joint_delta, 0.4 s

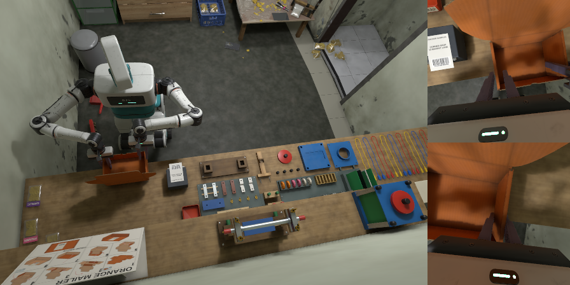R joints 97 41 -89 113 -99 87 69, 480 -148 790, 30 0 -95, 7 -100 2, 26. L joints 108 31 -85 109 -88 92 82, 460 78 879, 31 -6 -95, 4 -100 7, 26. Torso joints 165. Base. Camera 969 289 2326, -37 13 -92, 10 99 10

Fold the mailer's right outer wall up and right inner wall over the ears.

R502492494495498511495487 L390604564531469240385474 B500500500
